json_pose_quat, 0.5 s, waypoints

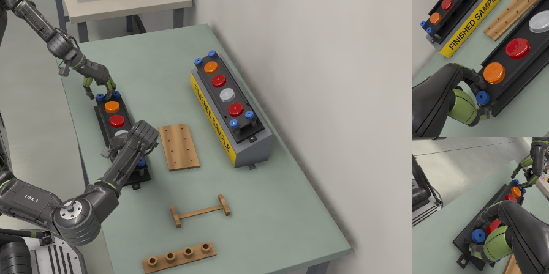R 410 -165 73, -1 -1 -100, -27 96 -1, 33, tips 15 23 124, 23 71 125, 6 71 126, -10 40 66, -21 39 60. L 413 165 73, 0 0 -100, -96 27 0, 33, tips 15 -22 124, 24 -70 125, 6 -71 125, -10 -40 66, -22 -39 59. Base. Camera 211 -1257 1261, 28 66 -70, 94 -35 5
{"right": {"position": [0.410, -0.165, 0.073], "rotation": [0.005, 0.136, -0.991, 0.004], "gripper": 0.033, "thumb": [0.015, 0.023, 0.124], "index": [0.023, 0.071, 0.125], "middle": [0.006, 0.071, 0.126], "ring": [-0.010, 0.040, 0.066], "little": [-0.021, 0.039, 0.060]}, "left": {"position": [0.413, 0.165, 0.073], "rotation": [0.001, -0.604, 0.797, -0.002], "gripper": 0.033, "thumb": [0.015, -0.022, 0.124], "index": [0.024, -0.070, 0.125], "middle": [0.006, -0.071, 0.125], "ring": [-0.010, -0.040, 0.066], "little": [-0.022, -0.039, 0.059]}, "base": [0.000, 0.000, 0.000]}

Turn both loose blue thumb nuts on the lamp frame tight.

{"right": {"position": [0.411, -0.165, 0.073], "rotation": [0.000, 0.621, -0.783, 0.004], "little": [-0.021, 0.040, 0.060]}, "left": {"position": [0.415, 0.165, 0.072], "rotation": [-0.003, -0.909, 0.416, -0.001], "thumb": [0.015, -0.023, 0.124], "index": [0.024, -0.071, 0.125], "middle": [0.006, -0.071, 0.124], "ring": [-0.010, -0.040, 0.065], "little": [-0.021, -0.039, 0.059]}}
